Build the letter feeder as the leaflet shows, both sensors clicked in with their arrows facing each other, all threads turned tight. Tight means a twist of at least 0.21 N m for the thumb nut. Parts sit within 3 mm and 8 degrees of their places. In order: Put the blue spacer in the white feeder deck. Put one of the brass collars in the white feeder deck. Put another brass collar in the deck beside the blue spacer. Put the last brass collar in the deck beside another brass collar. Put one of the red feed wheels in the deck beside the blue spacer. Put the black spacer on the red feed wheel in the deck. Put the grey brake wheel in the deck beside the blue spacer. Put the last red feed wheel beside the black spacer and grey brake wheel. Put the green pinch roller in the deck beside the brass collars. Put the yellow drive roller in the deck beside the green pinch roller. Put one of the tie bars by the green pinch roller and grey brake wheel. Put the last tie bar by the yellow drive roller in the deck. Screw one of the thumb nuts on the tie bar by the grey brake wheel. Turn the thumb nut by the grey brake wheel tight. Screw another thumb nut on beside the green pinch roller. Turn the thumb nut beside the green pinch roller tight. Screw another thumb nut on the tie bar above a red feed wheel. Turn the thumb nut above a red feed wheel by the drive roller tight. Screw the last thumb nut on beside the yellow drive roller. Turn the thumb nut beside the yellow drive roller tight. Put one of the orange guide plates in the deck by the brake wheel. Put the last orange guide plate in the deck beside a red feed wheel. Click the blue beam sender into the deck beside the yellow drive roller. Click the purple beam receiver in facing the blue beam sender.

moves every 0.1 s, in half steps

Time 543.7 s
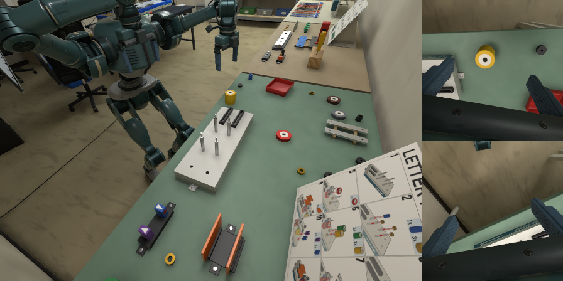C545 R434577427500600501566500575110e372534388 L515598465500600501566500575110e515552540

hold
R488502492
R467506480
R442512466
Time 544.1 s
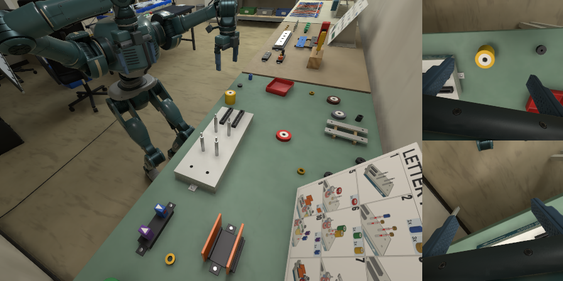C545 R430578424500600500566500575110e369536386 L515598465500600501566500575110e515552540

R425514454
R415516446e401544486
R411516445
R418516449
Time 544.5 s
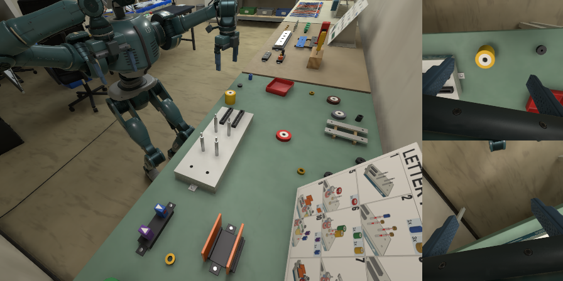C545 R412581413500600501566499575110e349545383 L515598465499600501566500575110e515552540

R432514458
R453510470
R467506478
R481502487
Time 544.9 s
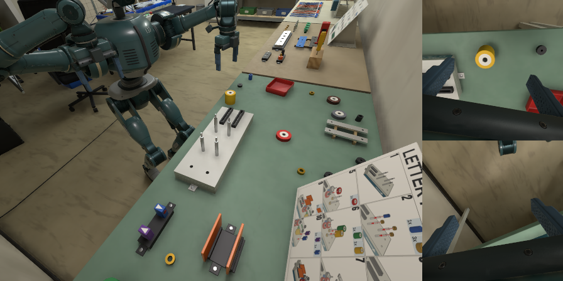C545 R403583407500600501566499575110e337554383 L515598465500600501566500575110e515552540

hold
hold
hold
B504499503
B515495512
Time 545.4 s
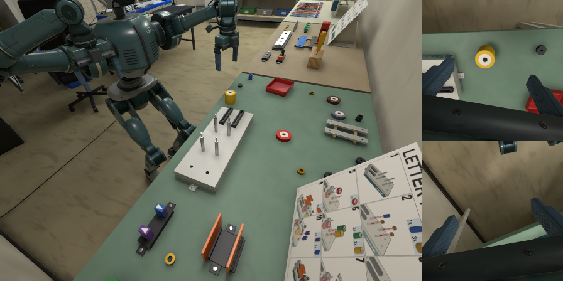C545 R403583407500600500566500575110e337554383 L515597465500600501566500575110e515552540

B529491525
B542488536
B553485544
B558484548
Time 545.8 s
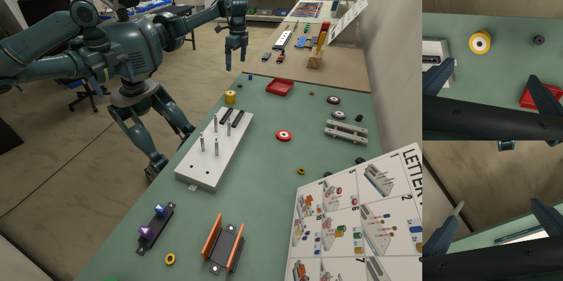C545 R421583394500600500559500581110e358554364 L528597463500600500559500581110e520552537

R501502498 B558484549
B555485546
B548486541
B537489532
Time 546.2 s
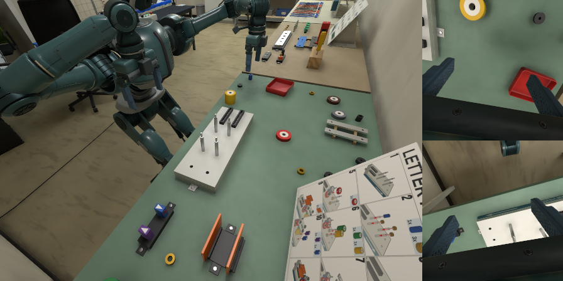C545 R450583379500600500547500588110e391554341 L546598461499600501547500588110e528552534

B523493520
hold
hold
hold
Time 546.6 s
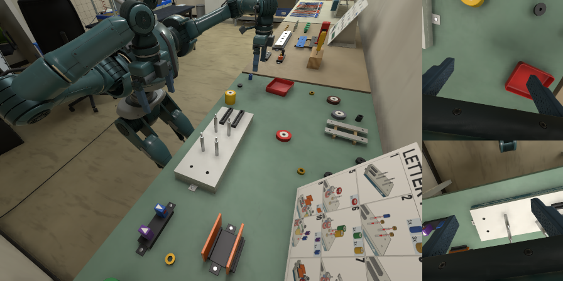C545 R457583376500600500544500590110e400555335 L550598462499600501544500590110e530552533

hold
hold
hold
hold
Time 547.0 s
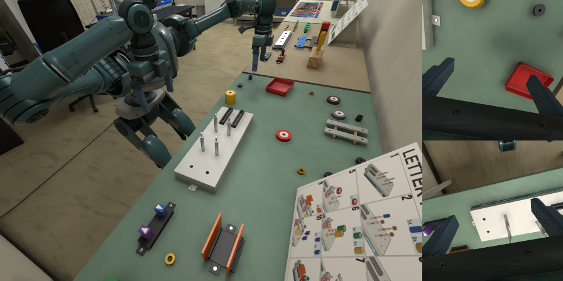C545 R457583376500600500544500590110e400555336 L550598462499600500544500590110e530552533

L501510522500494500460
L504524546500488500460
L505536573500480500460
L504542588500476500460
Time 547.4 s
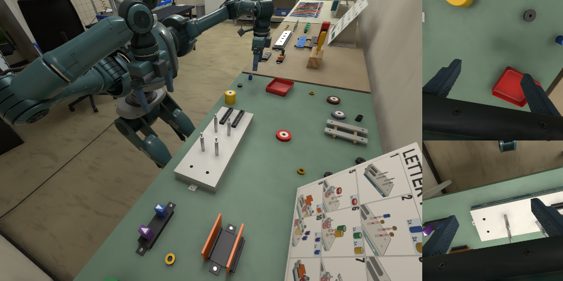C545 R457583376500600500544500590110e400555336 L551603473499600500534500594086e528556541

L505548597500474500460
L507550597500474500460
L507548597500474500466
L505546597500474500500
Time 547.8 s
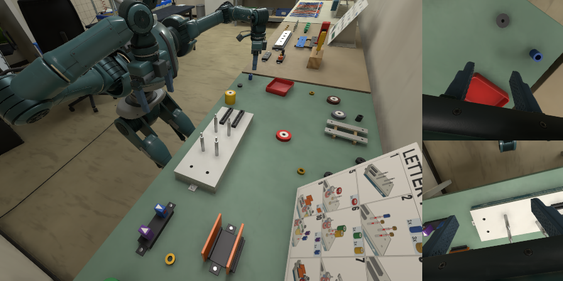C545 R457583376500600500544500590110e400555336 L552613493500600500516500599050e520564559

L505548597500474500500
L505548592500474500500
L505540580500478500500
L504530565500482500500
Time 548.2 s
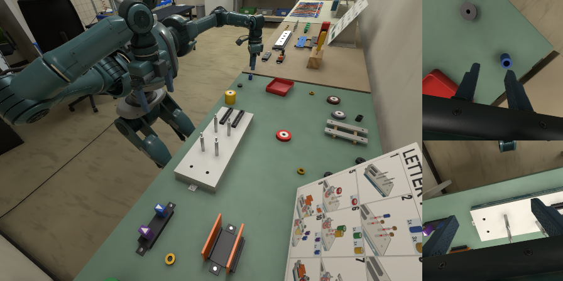C545 R457583376500600500544500590110e400555336 L553622511500600499499501600038e509571571

L504522546502488501500
L502514530503492499500
L501508515
L501502504500498500500
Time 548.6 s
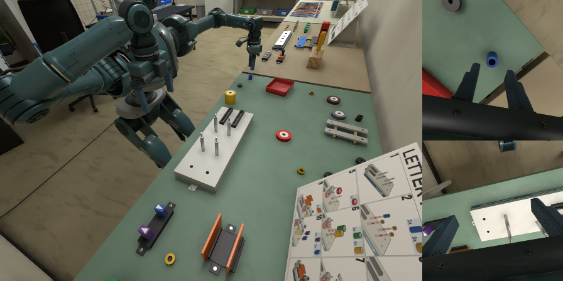C545 R457583376500600500544500590110e400555336 L553625517500600500494500600038e505573575

L500500500
hold
L500502500
L501520498
L501542498
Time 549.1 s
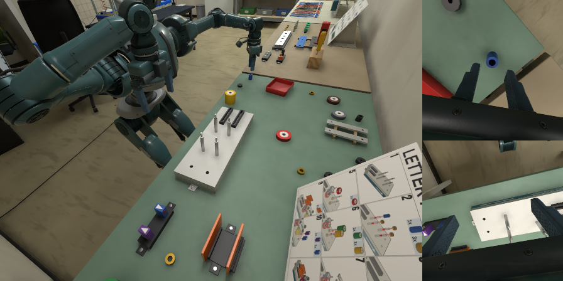C545 R457583376500600500544500590110e400555336 L553626517500600500493500600038e505573575

L499560497500502500500
L498564499
L500546500
L502522501
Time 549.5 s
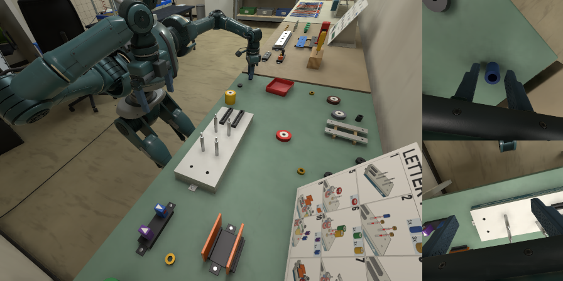C545 R457583376500600500544500590110e400555336 L553638517500600500494500600038e506575574

L500508500
hold
L500502500
hold
hold
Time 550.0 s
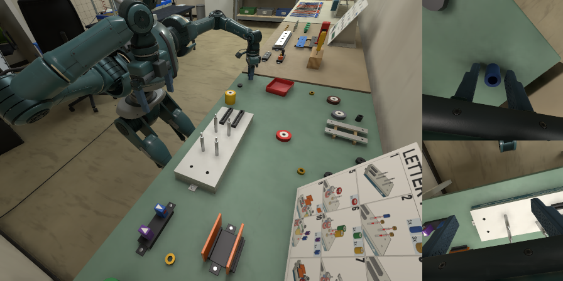C545 R457583376500600500544500590110e400555336 L553639517500600500494500600038e506575574

hold
L500498500500500500462
hold
hold
hold
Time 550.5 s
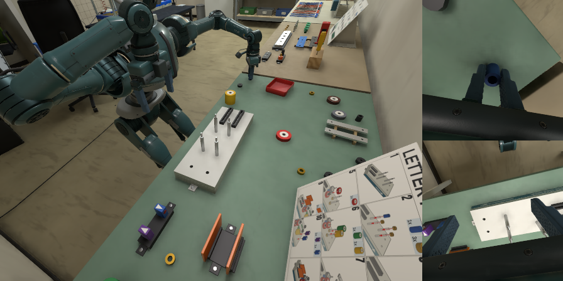C545 R457583376500600500544500590110e400555336 L553639517500600500494500600021e506575574

hold
hold
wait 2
L499476497
Re500500500 L496452488498502499500e501486498
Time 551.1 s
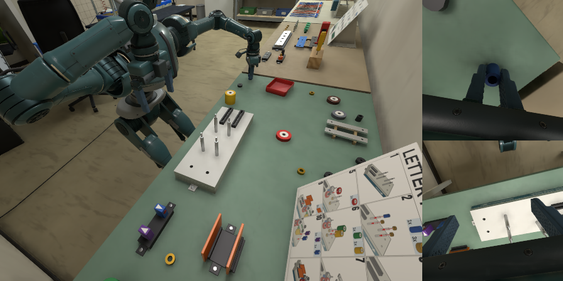C545 R457583376500600500544500590110e400555336 L553638517500600500494500600020e506575574

L487442456498506499500
L477446423500510500500
L471458404502512501500
L469466397500512500500
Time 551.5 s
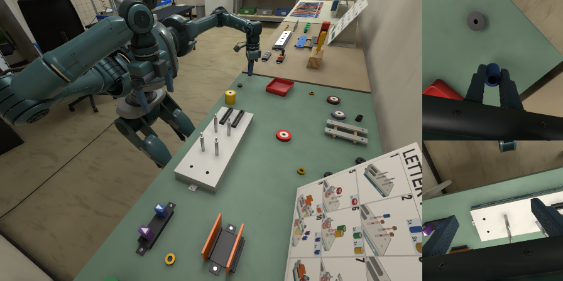C545 R457583376500600500544500590110e400555336 L549626503500600500500500600020e512570569

L468474394500512500500
L469478392500512500500e555466426
L467480392499512502500
L469478392497512501500
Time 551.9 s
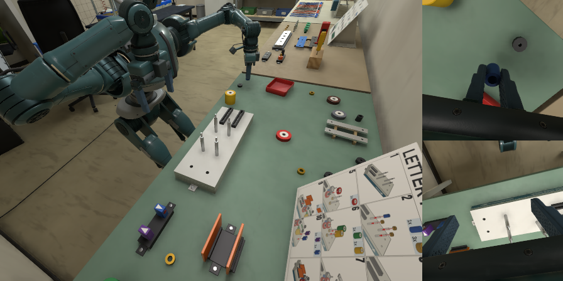C545 R457583376500600500544500590110e400555336 L543621480500600501509499600020e524563553

L469478392498512499500
L469480392500512500500
L469480392500512500500e529474402
L471478393498512499500e520474397
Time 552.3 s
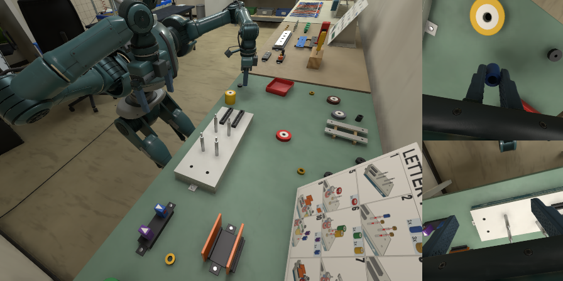C545 R457583376500600500544500590110e400554336 L536617458500600501518499598020e532558533

L471478393498512499500e513476399
L468480394500512500500
L468480394500512500500
L468480394498512499500
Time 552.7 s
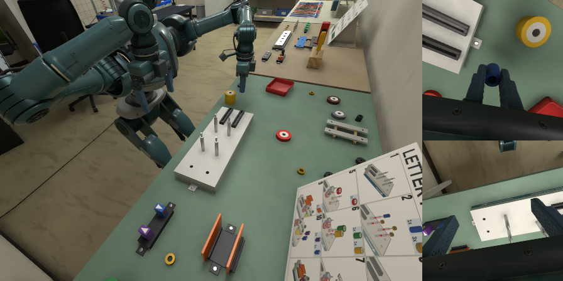C545 R457583376500600500544500590110e400554336 L530613435500600501526499597020e534554510

L469478392498512499500
L470478395498512499500
L470478395500510500500
L470478395498510499500e459492397
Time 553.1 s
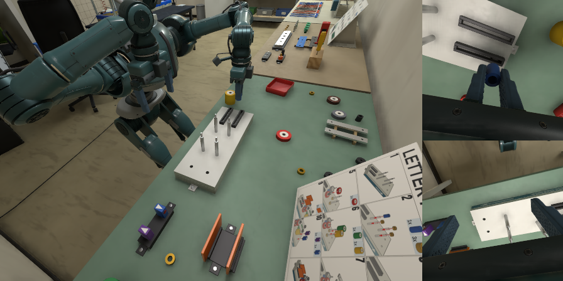C545 R457583376500600500544500590110e400554336 L523608413500600500534500594020e529553488

L469480392498512499500e448494396
L471480397498512499500
L475482411498510499500
L481486430498508499500
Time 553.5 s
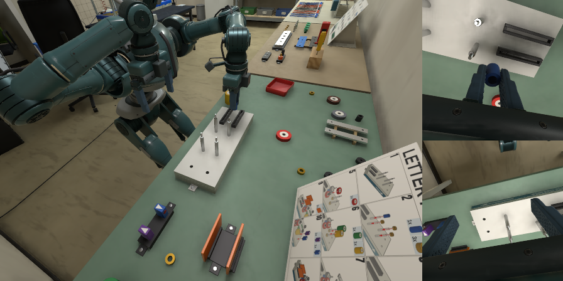C545 R457583376500600500544500590110e400555336 L517604391500600500541500591020e517553467

L488490449498506499500
L493494466
L497496484
hold
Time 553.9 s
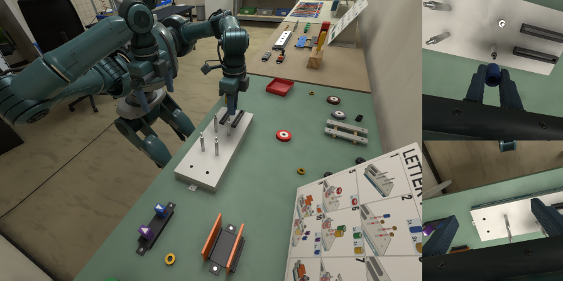C545 R457583376500600500544500590110e400555336 L515602384500600500544500590020e510554459

hold
hold
L492512506
L484522509503500499500
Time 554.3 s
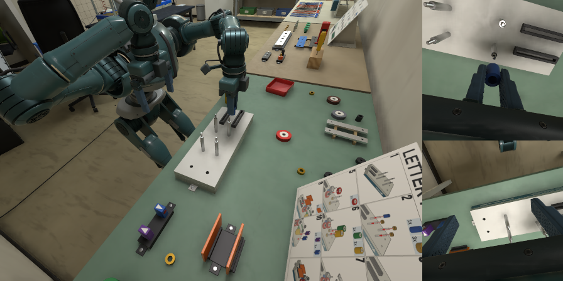C545 R457583376500600500544500590110e400555336 L514603384500600499544501590020e511554459

L487524508
L495518503
L500518500
L500520500
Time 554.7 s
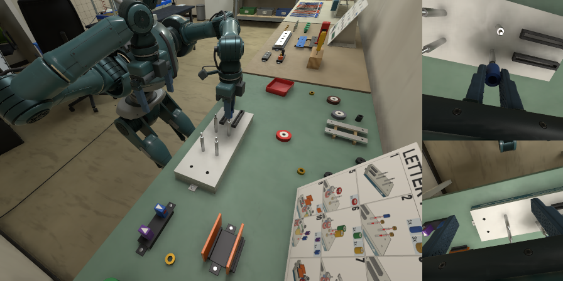C545 R457583376500600500544500590110e400555336 L513607385501600500544499590020e512556460

L500522500
L500522500
L500518500
L500514500
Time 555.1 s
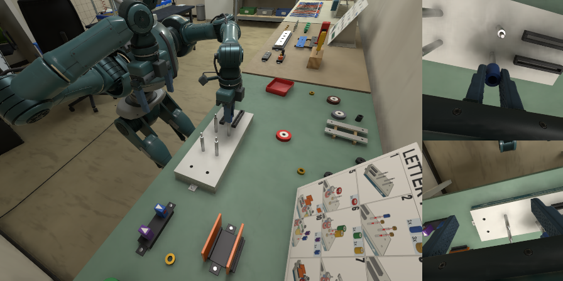C545 R457583376500600500544500590110e400555336 L512612385501600500544499590020e513558460

L502510501
L500508500
L500504500
L500502500
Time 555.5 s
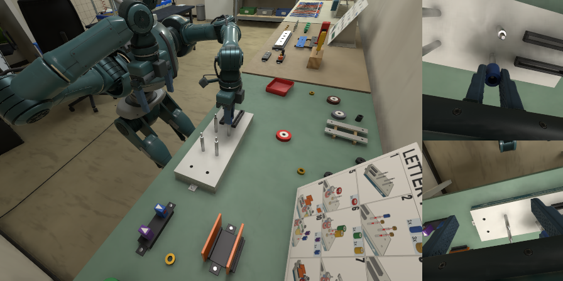C545 R457583376500600500544500590110e400555336 L512614385501600500544499590020e513559460

hold
hold
L500518500
L501538498499500502500
L503546499
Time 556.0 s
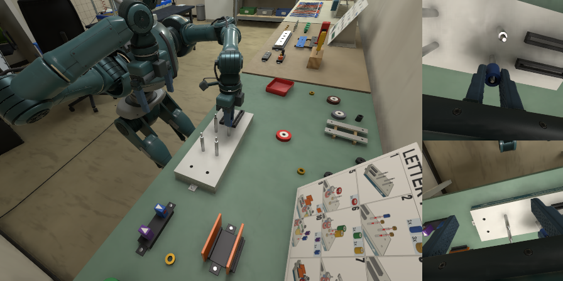C545 R457583376500600500544500590110e400555336 L512617385500600500544500590020e514561460

L502546501
L502546501
L502544501
L503530499
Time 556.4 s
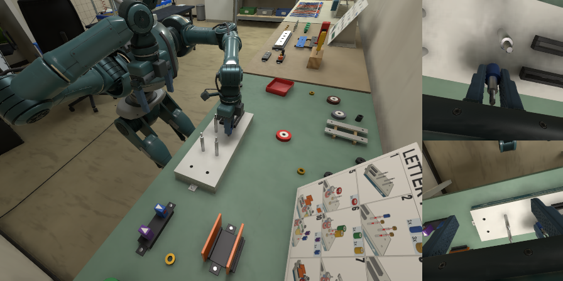C545 R457583376500600500544500590110e400555336 L512627385499600500544500590020e515566460

L503518499
L502508501
L502506501
hold
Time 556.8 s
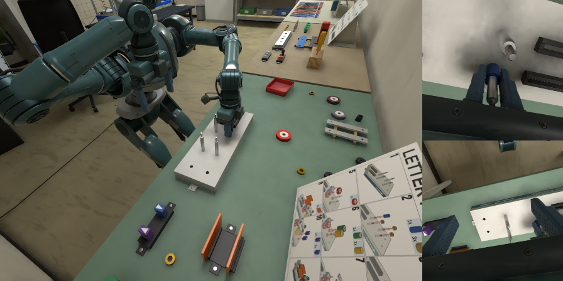C545 R457583376500600500544500590110e400555336 L512629385500600500544500590020e515567460

hold
L500500500
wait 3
L500500500500500500511
hold
hold
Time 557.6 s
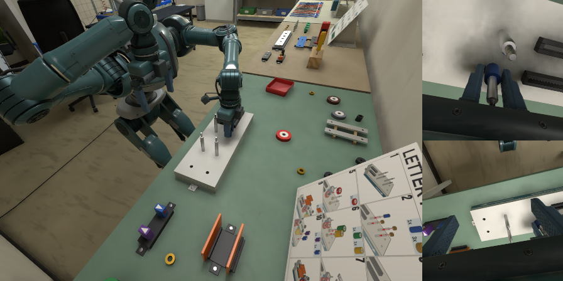C545 R457583376500600500544500590110e400555336 L513629385500600500544500590031e515567460

hold
hold
hold
R503512480500506500460 L500474500
R505524455500514500460 L500446500
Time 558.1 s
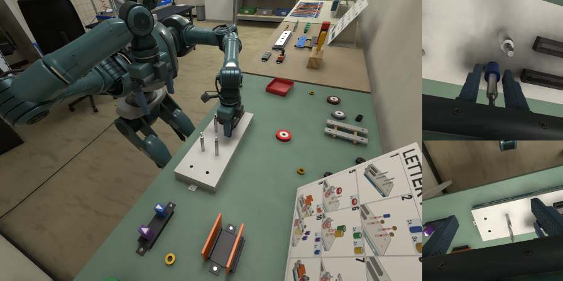C545 R457584374500600500545500589110e399555335 L512628385500600500544500590031e515566460

R507536429500524500460 L500414500
R510542415500528500460 L499398502
R510546408498530499460 L500392513
R511548405498530499460 L501400530
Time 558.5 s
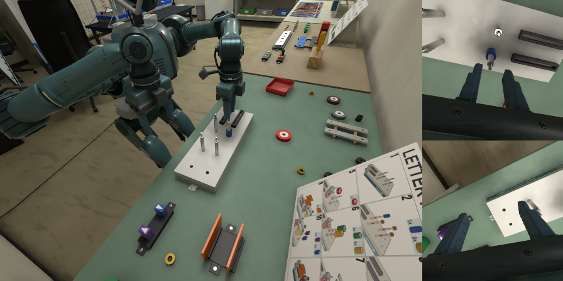C545 R460594355500600501564500577070e393563335 L513605387500600500544500590031e514556461

R510548406498530499466 L502426564
R511548405497530501500 L502450594
R511548405497530501500 L505470611
R511546405498530499500 L504480613
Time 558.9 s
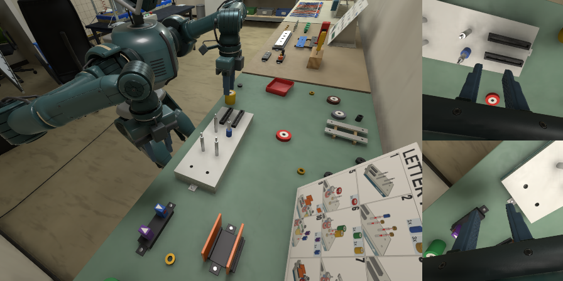C545 R462602338499600501577500564040e390568335 L513595403500600499544500590031e522548478

R510546406498530499500 L504486613e538482606
R511548405498532499500 L503486617
R513548405498532499500 L503488617
R513548405498530499500e525496496 L505488618
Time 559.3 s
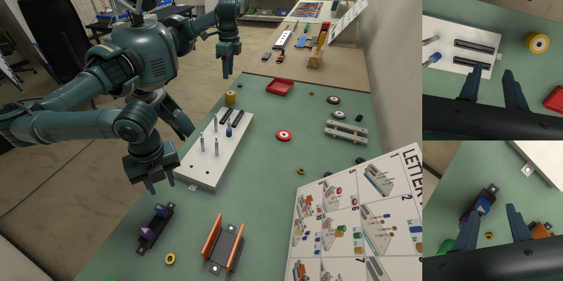C545 R464614316499600501591500542040e392569334 L514591430500600499544501590031e529546500

R513546405498530499500e531490496 L505488616
R513544405496530499500 L503488615
R511546405496530499500 L503488617
R512544409498528499500 L503488615e486512611
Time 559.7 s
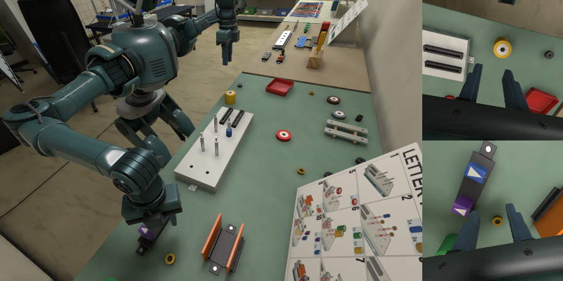C545 R467624296499600501598500521040e401568333 L515589454500600499544501590031e530547524

R512538422498526499500 L503488615e476512610
R510530438498520499500 L503488617
R508520458498514499500 L505488618
R508514471498510499500 L504488613
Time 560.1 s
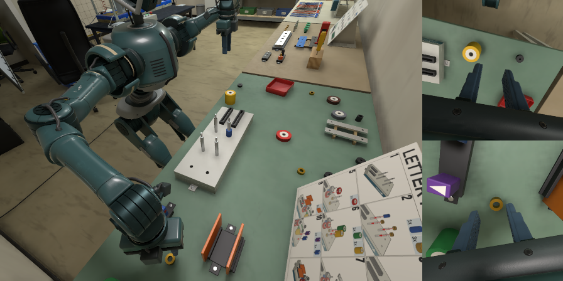C545 R468630284499600501600501508040e411569332 L515586479500600499544501590031e524552548

R505506485 L503490598
L504492577
R501500498499500497500 L502494556
L501496536
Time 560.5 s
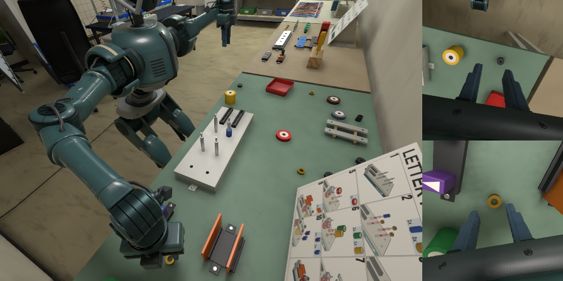C545 R469630283500600500600500507040e413570332 L516584493500600499544501590031e516558562

R500500500 L501500517
hold
hold
hold
R503516503
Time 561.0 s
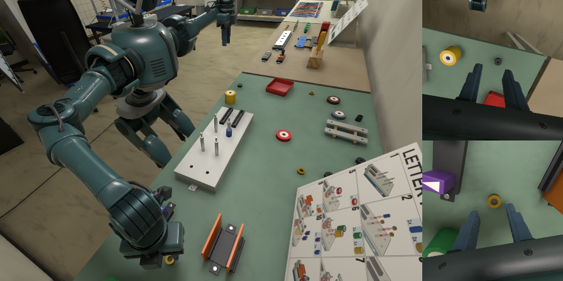C545 R469630283500600500600500507040e412570332 L516584495499600500544500590031e515559564

R506532506
R506540506
R503538503499500502500
R500528500
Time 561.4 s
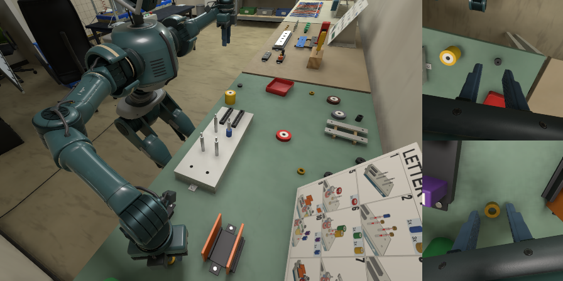C545 R470637284500600500600500506040e413572332 L516584495499600500544500590031e515559564

R500514500
R500506500
R500504500
hold
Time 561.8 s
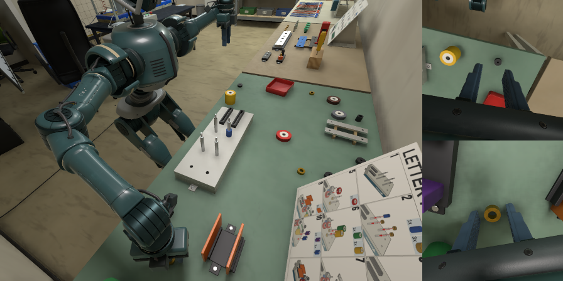C545 R470640284499600500600501506040e414573332 L516584495499600500544500590031e515559564

hold
hold
R500498500501498498460
hold
hold
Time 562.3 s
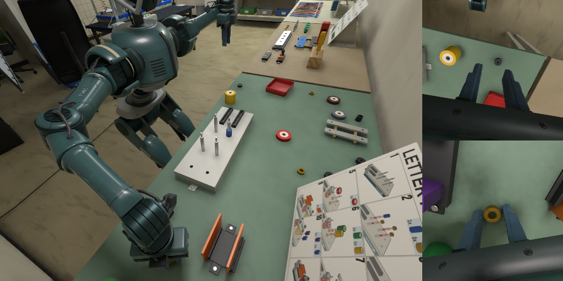C545 R470640284500600500600500507027e414573332 L516584495499600500544500590031e515559564

hold
R498500499
hold
hold
hold
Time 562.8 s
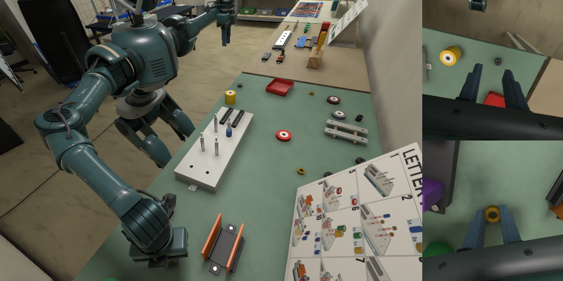C545 R469639284500600500600500507022e413573332 L516584495499600500544500590031e515559564

R502478501500498500500
R504454508500494500500
R516440535500484500500
R530442563500472500500
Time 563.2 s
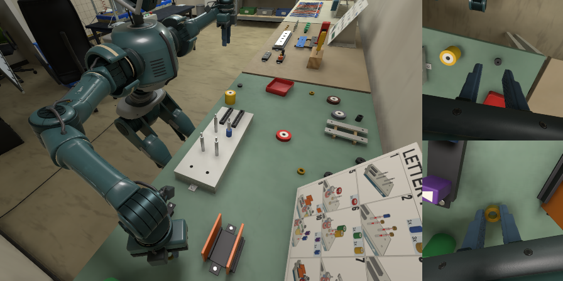C545 R471632287500600500599500513022e411570332 L516584495499600500544500590031e515559564

R540448581500464500500
R541456586502464501500
R542464588502466501500e501482503
R545468593502466501500e509478503
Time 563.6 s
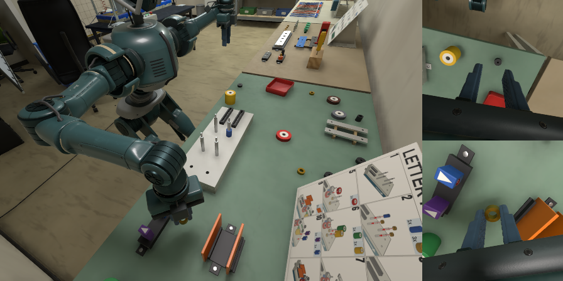C545 R479622304500600500593500538022e409567333 L516584495499600500544500590031e515559564

R543470592502464501500
R543470592502464501500
R543470591502464501500
R545470591500466500500
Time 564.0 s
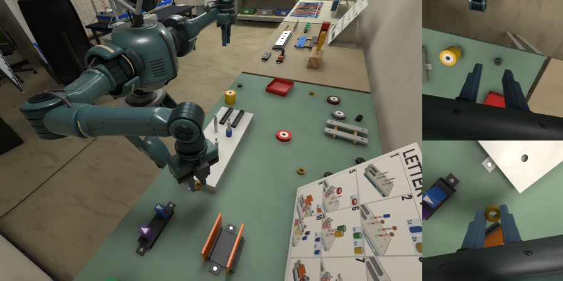C545 R488616324500600500580500560022e414563333 L516584495499600500544500590031e515559563

R545470593500464500500
R543470592502464501500
R545468593503464499500e544474513
R542470588500466500500 Le496492501
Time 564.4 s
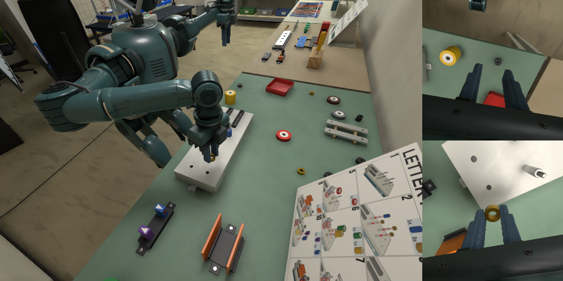C545 R497609343500600500561500579022e423559335 L516584495499600500544500590031e515559563

R537474578500470500500
R528482560502478501500
R520486541503484499500
R512490527500490500500
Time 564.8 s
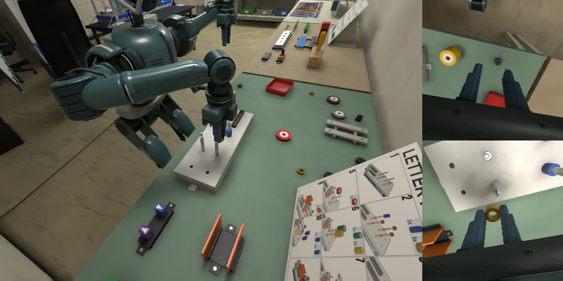C545 R503605356500600500546500589022e431556338 L516584495499600500544500590031e514558564

R506496515500494500500
hold
hold
hold
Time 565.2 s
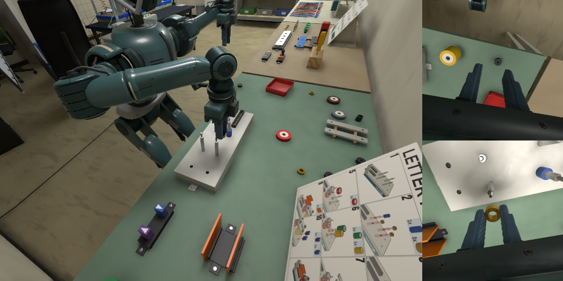C545 R504604358500600500544500590022e432555339 L516584495499600500544500590031e514558564

R492502506
R482504511502500501500
R479502512
R482504509
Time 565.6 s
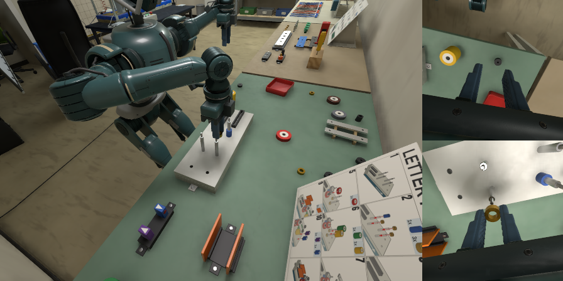C545 R501605360500600501544499590022e430556338 L516584495499600500544500590031e514558564

R490508505
R495514503
R500518500
R500522500
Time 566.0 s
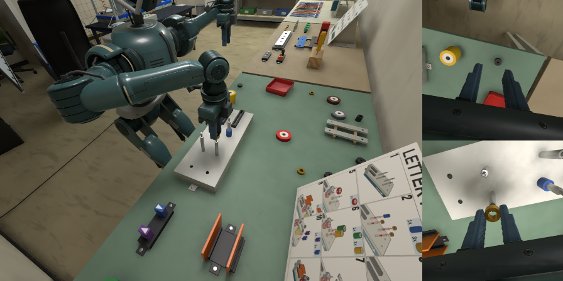C545 R499607361500600501544499590022e429557337 L516584495499600500544500590031e514558564

R500522500
R500522500
R500516500
R500514500
